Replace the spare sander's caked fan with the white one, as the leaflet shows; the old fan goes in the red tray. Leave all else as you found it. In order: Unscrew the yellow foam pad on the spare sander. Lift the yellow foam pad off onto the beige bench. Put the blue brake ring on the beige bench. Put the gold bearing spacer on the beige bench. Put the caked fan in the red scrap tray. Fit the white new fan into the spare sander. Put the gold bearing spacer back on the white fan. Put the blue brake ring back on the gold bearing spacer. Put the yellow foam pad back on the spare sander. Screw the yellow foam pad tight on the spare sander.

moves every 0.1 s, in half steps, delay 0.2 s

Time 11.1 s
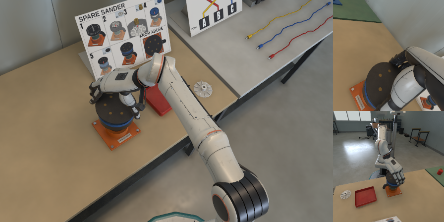C558 R483724385498600495405500532136t521478672i530653675m505649678r482647673l460646646e562648289

R512446505516502528500t500498498i500507495
R500450509517508530500t500502500i500500499
R486460515514512529500
R479474516511512524500r500501500
R482490513508510518500l500502498
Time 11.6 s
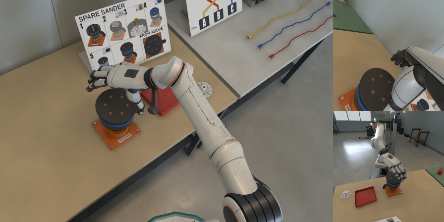C558 R482712387476597508409475534136t521471668i530662669m505661671r482661665l460656640e567646280

R490508506504508511500
R498518505
R504512519501500502500l499504497
R504506539
R490506563
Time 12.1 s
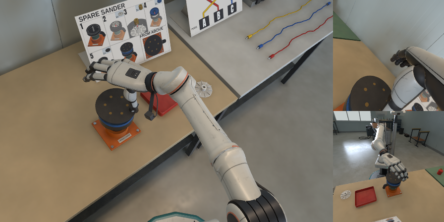C558 R479712391466593514415464538136t522472668i530661670m505661671r482662665l461654641e567646280

R471506579
R446504572t500502501
R426504551t500503501
R411502518t502503501
R406502489
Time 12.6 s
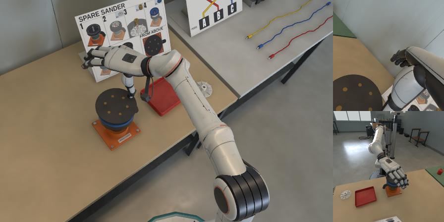C558 R471712408468594512414466538136t519471667i530661670m505661671r482662665l461656639e559652298

R417502455t504502501
R433502430t505500501
R463502415t506499500
R492502408
R523504411
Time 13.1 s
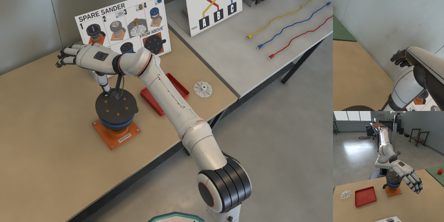C558 R451712400468594513414465538136t520473668i530661670m505661671r482662665l461657639e555651293

R549504424
R572504445
R586506469t505499501
R590506504t505498500
R583506533
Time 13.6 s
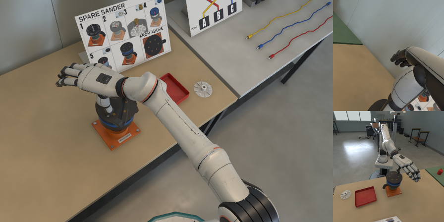C558 R462711382467593515415463537136t520475668i530661670m505661671r482662665l461657639e567645275

R567508561t504496499
R543508579t501496498
R509508589t499497499
R481506589t497499499
R450504574t497500500
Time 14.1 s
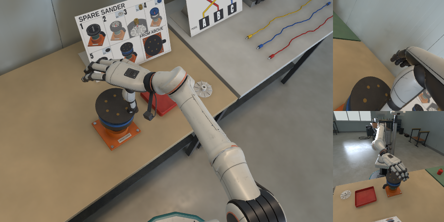C558 R478711395467593514415464538136t526471668i530661670m505661671r482662665l461657639e565647285

R428504552t496501500
R414502523
R409502494t499502501
R416502461t501502501
R433502435
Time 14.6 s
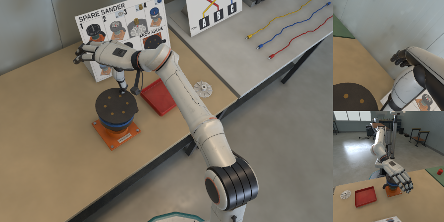C558 R462712409468594512414466538136t519470667i530661670m505661671r482662665l461657639e556654300

R460502417t504501501
R487502408
R518502410
R546504419t505502501
R570504442
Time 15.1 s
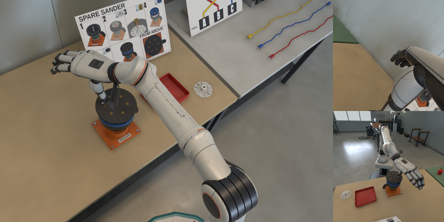C558 R451711391468594514414465538136t519471668i530661670m505661671r482662665l461657639e559648286

R586506465t507501500
R590506500
R584506526t506498499
R564506540
R540506537t502496499
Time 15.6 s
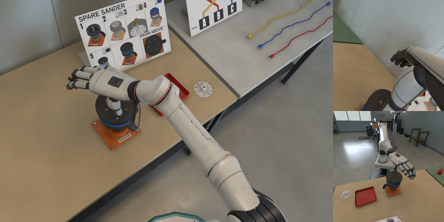C558 R471711383466593515415463537136t523476669i530661670m505661671r482662665l461657639e568645274

R520506523t500495499
hold
R502506499t498495498
Rt498495498
R504506502t497495497
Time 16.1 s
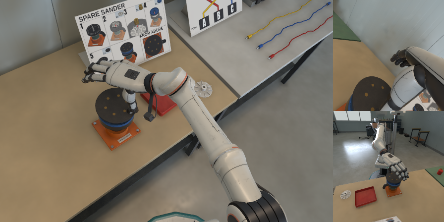C558 R478711389467593514415464538136t525474669i530661670m505661671r482662665l461657639e568645278

R509506520
R512504541504500502500t499495498
R502504564t493496498
R484504578
R458504577t495499499
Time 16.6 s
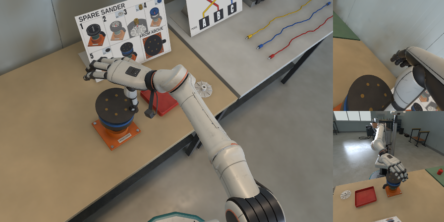C558 R479711395467593515415464538136t524471667i530661670m505661671r482662665l461657639e566647284

R435504560t502500499
R420502529t507501500
R413500501t507502501
R414500470t507503501
R427500445t499503500
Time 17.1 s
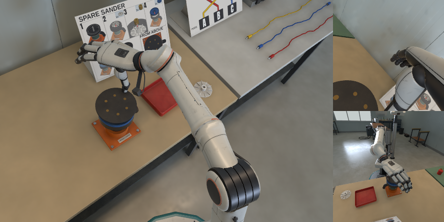C558 R464712410468594514414465538136t520469665i530661670m505661671r482662665l461657639e556653300

R452500424t501503500
R475500411t504501500
R509500410t507499500
R537502415t506498500
R562502435t502498500
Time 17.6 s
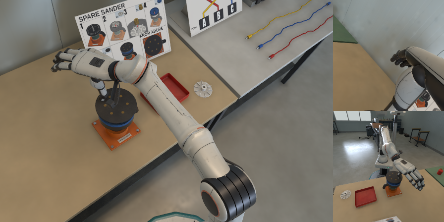C558 R450711393467593515415464538136t520475667i530661670m505661671r482662665l461657639e558648287

R579504457t498498500
R587504487t500498500
R589506514
R576506544t502497500
R558506566t503497499
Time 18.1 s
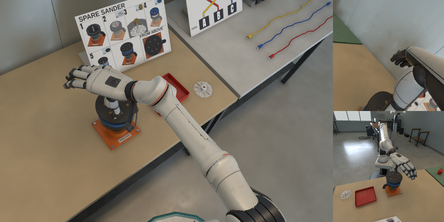C558 R469711382466593516415462538136t522474667i530661670m505661671r482662665l461657639e568645274

R533506582t504496499
R506506588
R476506583t500498499
R448506571t499499500
R427504546
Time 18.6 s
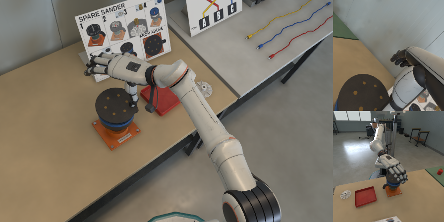C558 R478711401467593514415464538136t529471667i530661670m505661671r482662665l461657639e563649290

R413502522t499502501
R411502489t503502500
R417502460t502502500
R435502434t504501500
R457502416t505500501
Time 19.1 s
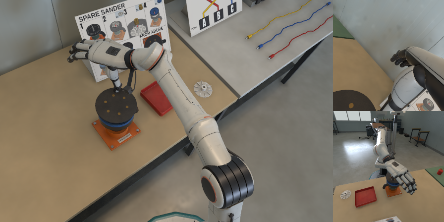C558 R458711408468594514414465538136t523471667i530661670m505661671r482662665l461657639e555653299

R491502411
R519502411
R548504422t501501500
R564504438t501501500
R562506463
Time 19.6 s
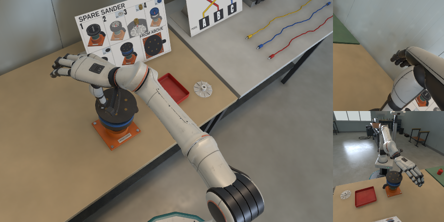C558 R454711387467593516415464537136t524471668i530661670m505661671r482662665l461657639e562647281

R550506483
R527506494
R510506497
hold
Rt503497500
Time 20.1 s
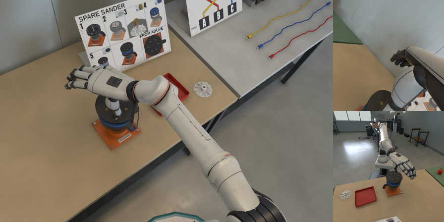C558 R466710381467593515415463537136t522474668i530661670m505661671r482662665l461657639e567645274

R501502497499502503500
R504490500498504501500
R508480502497506499500t503497499
R518482508493514495500t499499500
R529500511486522487500t498501500
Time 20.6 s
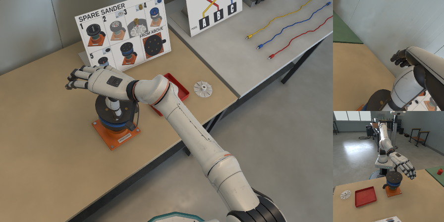C558 R466710381468594514415465539136t524472668i530661670m505661671r482662665l461657639e567645274

R534510515484526484500t497501500
R536514519485528481500
R539514519485528481500
R538514518483528482500
R534514515485528481500
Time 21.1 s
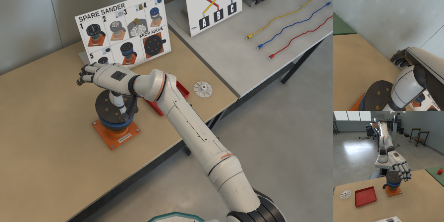C558 R475711384482598507423482561136t521472668i530661670m505661671r482662665l461657639e566645275

R529516515486530483500
R519512510491532489500
R511510503496534493500
R506510499500538496500
R503508498501538497500
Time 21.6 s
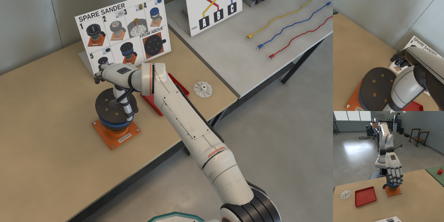C558 R482715388494600496442500582136t521472668i530661670m505661671r482662665l461657639e564646278

R501508497502538499500
R501508497502536499500
R501510497501536497500
R502510499501538497500
R502510499501538497500
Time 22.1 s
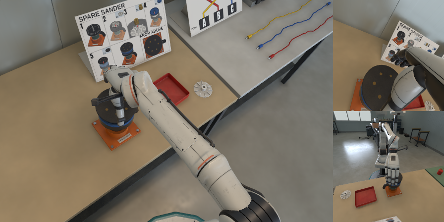C558 R483718387494600498475501597136t521472668i530661670m505661671r482662665l461657639e563646277

R502508499501536497500
R501510497499538498500
R501510497500538500500
R502510499500536500500
R502508499501534497500t500503502i500497502m500497502r500496502l500498501
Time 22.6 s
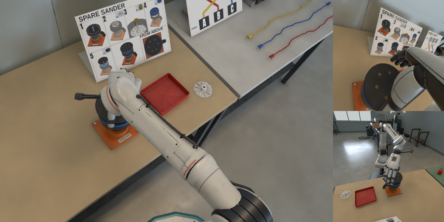C558 R483721387494600500510501599136t521472668i530661670m505661671r482662665l461657639e558647279

R502506499499526498500t500502501i500498501m500499500
R499504498499516498500t500507502i500496501m500498500
R502500499499508498500t500501500i500499500m501500500
Rt500504501i500498501m500499501
Rt500507502i500496502m500498501
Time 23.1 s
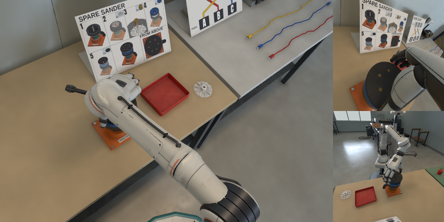C558 R482723387495600501534500594136t521477670i530657671m505659671r482658667l462651643e554648282

Rt500499500i500501500m500499501r500499501l499495503
Rt500501503i500497503m500494504r500493504l499491506
Rt500494498i500492505m500490505r500489505l499490506
Ri500489506m500488505r500488504l499496502
Ri500487503m500489502r500490502
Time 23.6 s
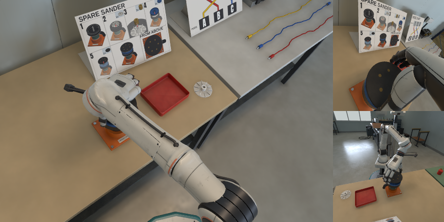C558 R482723387496600501534501594136t521478672i530656673m506655675r482654670l461643648e554648283

Rt500498499i501500500l500499501
Ri500499500m500500501l500502499
Rt500504502i500499501m500500501l500502499
Rt500509503i500494502m500498501
Rt500511503i500493502m500496500
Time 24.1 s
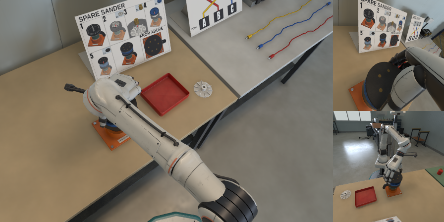C558 R483723388496600501534501594136t521475669i530649676m506646678r482642673l461639650e554648283

hold
Rt500506502i499493502m500496500l500501499
R503500498500496500500
R502498496500480500500r500499500
R502498495500460500500
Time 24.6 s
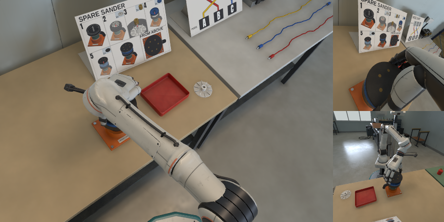C558 R483723387496600501533501594136t522482672i530648677m506644678r482642673l462637651e554648282

R502500496501450502500t499504500
R502500496501448502500
R502498495501448502500
R503498494501450502500
R504498495501450502500
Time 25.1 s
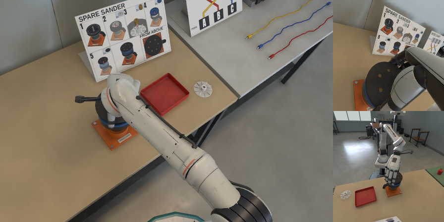C558 R482723387496600498490501600136t522482672i530648677m505644678r482642673l462636651e561646278

R504498495501450502500
R504498495499450503500
R504498495499448503500
R505496497499450503500
R507496496500450500500
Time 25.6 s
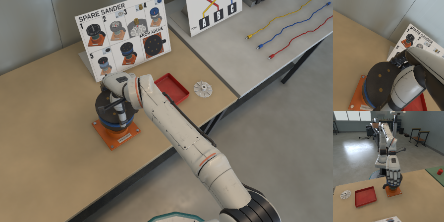C558 R482723386496600497445501584136t522482672i530648677m505644678r482642673l462636651e564646277

R505496497500450500500
R505496497499448503500t498504501i500493502r500499500
R506496499499448503500
R506496499498450501500
R506496499498448501500
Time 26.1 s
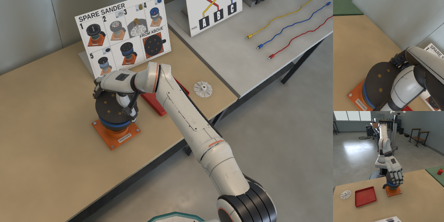C558 R483723385498600496413500549136t522482672i530647677m506644678r482642673l462636651e563647284

R506496499498448501500
R506496499498450501500
R507496501498450501500
R507496501498450501500
R507496501497448499500
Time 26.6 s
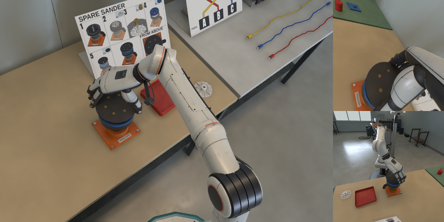C558 R484722385500600495400500502136t521482672i530647677m506644678r482642673l462636651e559652297

R507496501499450498500
R507496501499450498500
R507496501497450499500
R505498502497452499500
R503496501499470498500
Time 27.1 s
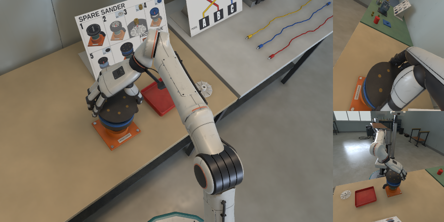C558 R485722385501600496410499456136t521482672i530647677m506644678r482642673l462636651e552661312

R503496501
hold
R504498500
hold
hold
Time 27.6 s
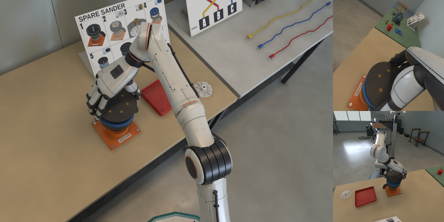C558 R485722385503600495417500444136t521482672i530647677m506644678r482642673l462636651e550665316

R502482499
R498470492
R481470474500502500500
R463480454500506500500
R446490437502508499500
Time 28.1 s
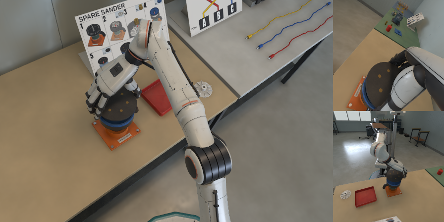C558 R483718383503600495417500445136t521482672i530647677m506644678r482642673l462636651e549664315

R434492420502508499500
R431498415501508502500
R432504417501508502500
R432514417501508502500
R434526420501508502500
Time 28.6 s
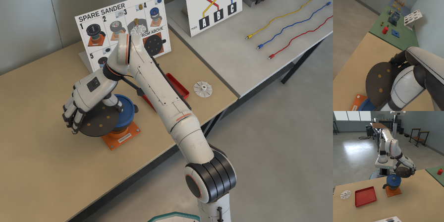C558 R466717363504600496413501451136t521482672i530647677m506644678r482642673l462636651e548656301

R437540425502510503500
R441552428502510503500
R449564435502508503500
R451574438501508502500
R454576443501510502500t500504501r500498500
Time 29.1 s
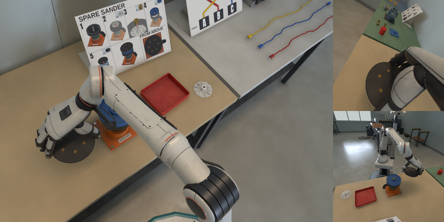C558 R448730343505600496409503459136t521482672i530647677m506644678r482642673l462636651e546653291

R455578445502508503500
R456578447502508503500
R461570451502508503500t500507502i499492502m500494500l499503499
R471554461502506503500
R482534473
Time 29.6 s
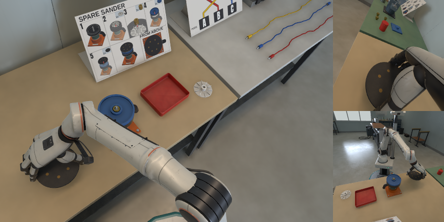C558 R436751329505600497406504467136t521481672i530647677m506643678r482641673l462637651e541654288

R492516486499502503500
R498504497
hold
R503498501501500502500
hold
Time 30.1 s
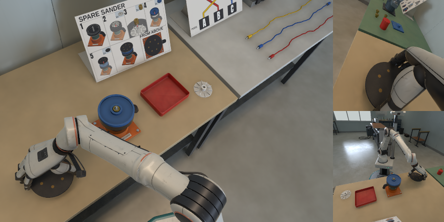C558 R433756325504600496405503468136t522482673i530646677m505643678r482641673l461639650e539654288

R502498499t498506501m501495501r501498500
R502510499
R502524499497500499500
R502532499
R500530500497500499500
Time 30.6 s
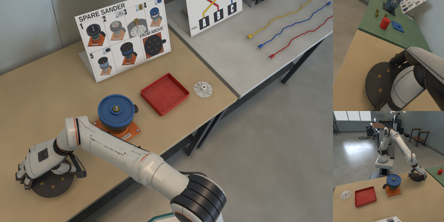C558 R433759325504600496405503468136t522481673i530646677m506643678r482640672l461639650e539655288

R502522499497500499500
R502516499t499504501i500495502m500496500
R502506499t500501500i500498500m500499500r500499500
Rt500499500i499500500m500501500r500501500
Rt500499499i499500500m500502500r500502500l500501499
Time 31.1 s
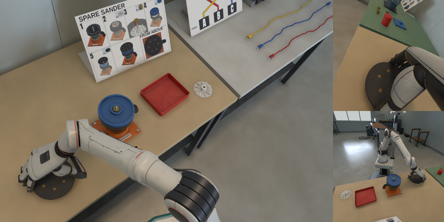C558 R433765325504600494405502468136t522480672i530648677m506643678r482640672l461639650e536656290

Rt500500499i500502499m500503500r500503500l500502499
Rt500499498i500503499m500503500r500503500l500503498
Rt500496497i500507497m500509498r500507500l499508496
Rt503489492i500516491m500518491r500516495l499516490
Rt504489493i500514492r500514494l500516491
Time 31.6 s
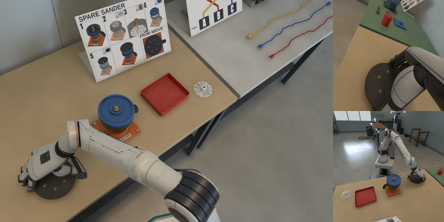C558 R433765325504600494405502468136t522476669i530649677m506647678r482645673l462639650e536656290

Rt498495497i500510494m500508495r500512494l500511493
Rt499501501i500502498
Rt498504503i500499500l499505496
Rt492506503
Rt499503502
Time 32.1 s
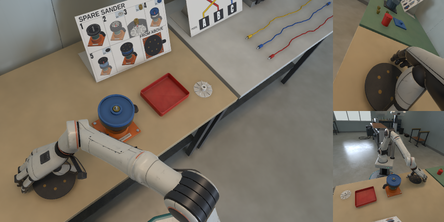C558 R433765325504600494405502468136t522469666i530661669m506662670r482661666l461655640e536656290

hold
R502496499
R502482499
R504462500t500502502i500497502m500497502r500497502l500499501
R513440511500506504500t500505503i500494503m500495503r500495503l500497503
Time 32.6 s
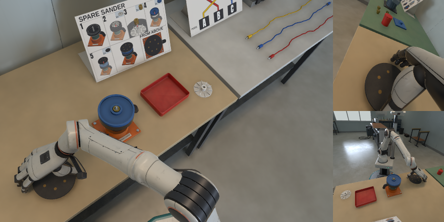C558 R433764325505600494405503468136t521472668i530661669m506662670r482662666l460658638e537656290

R526426522500512509500t500506503i500494503m500495503r500495503
R540420535501518513500t500502501i500499501m500499500l500496503
R548420544501520518500t500505501i500499500m500500499l500497502
R552422547501522518500t500499499i500501499m500501500
R551424545501522518500t501503500i500498500m500498501
